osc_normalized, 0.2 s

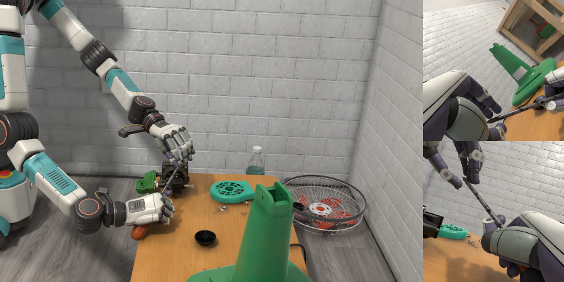R 562 -487 285, 72 29 -64, 70 -24 68, 0, tips 44 81 74, 19 32 74, 6 28 74, -9 26 68, -21 28 64. L 588 -408 395, 38 -51 -77, -26 74 -62, 16, tips 15 -33 121, 21 -63 123, 4 -65 122, -12 -65 119, -28 -67 108. Camera 435 -1469 951, 20 89 -41, 98 -20 4

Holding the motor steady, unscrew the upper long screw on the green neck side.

[0.000, 0.000, 0.000, 0.000, 0.000, 0.000, 1.00, 0.000, 0.000, 0.000, 0.000, 0.000, 0.000, 0.000, 0.000, 0.000, 0.000, 0.000, 0.000, 0.000, 0.000, 0.000, -0.033, -0.041, -0.039, 0.000, 0.000, 0.000, 0.83, 0.009, -0.045, -0.018, 0.000, 0.038, -0.008, 0.000, 0.014, -0.002, 0.000, 0.000, 0.000, 0.000, 0.000, 0.000]
